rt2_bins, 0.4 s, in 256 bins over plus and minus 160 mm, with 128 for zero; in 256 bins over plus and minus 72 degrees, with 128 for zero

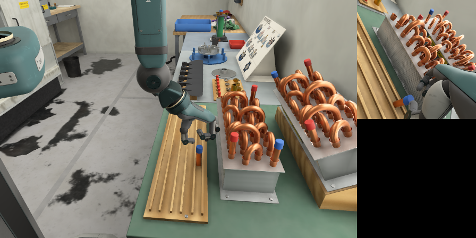R 476 -161 69, -2 -11 -99, 97 -24 0, 15, tips 17 26 107, 17 68 108, 6 44 75. Base. Camera 194 -584 468, 39 75 -53, 89 -46 -1

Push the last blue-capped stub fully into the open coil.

0 127 126 114 128 128 128 218 128 130 128 128 126 128 128 128 128 128 128 128
